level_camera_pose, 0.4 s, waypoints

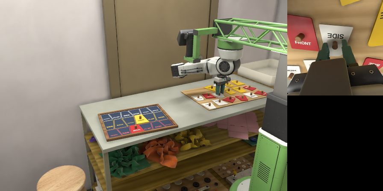R 548 726 1716, -1 100 0, 89 1 46, 33. Base. Camera 762, -1 39 92, 100 3 0
R637681679499600500589501546033 B500500500

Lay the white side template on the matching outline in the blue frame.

R637683679499600500589501546000
